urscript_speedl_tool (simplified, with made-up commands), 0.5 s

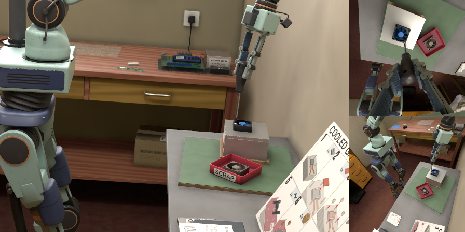R 239 427 1647, -22 97 -12, 50 1 -86, 30. Base. Camera 708, 3 34 94, 100 -8 0

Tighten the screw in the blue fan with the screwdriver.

speedl(in_tool([-0.006, -0.008, 0.000, -0.50, -0.01, -1.98]), a=5)
rq_move(255)
set_base([0.000, 0.000, 0.000])
